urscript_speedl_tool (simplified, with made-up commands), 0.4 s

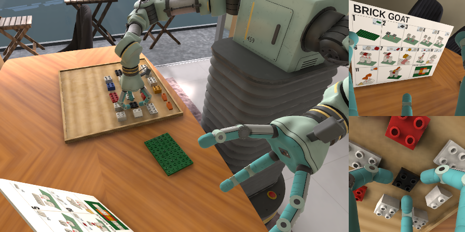R -141 590 754, 0 100 0, 39 0 -92, 43, tips 0 -30 132, 26 15 132, -26 15 132. L 100 297 194, -83 39 -41, -54 -76 36, 142, tips 0 82 147, 71 -41 147, -71 -41 147. Base. Camera 1345, 3 65 76, 100 -4 0

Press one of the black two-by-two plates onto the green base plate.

right: speedl(in_tool([0.001, 0.000, 0.002, 0.00, 0.00, 0.00]), a=5)
right: rq_move(188)
right: set_thumb([0.000, 0.016, 0.000])
right: set_index([-0.011, -0.005, 0.000])
right: set_middle([0.011, -0.005, 0.000])
left: speedl(in_tool([0.000, 0.000, 0.000, 0.00, 0.00, 0.00]), a=5)
left: rq_move(0)
left: set_thumb([0.000, 0.000, 0.000])
left: set_index([0.000, 0.000, 0.000])
left: set_middle([0.000, 0.000, 0.000])
set_base([0.000, 0.000, 0.000])
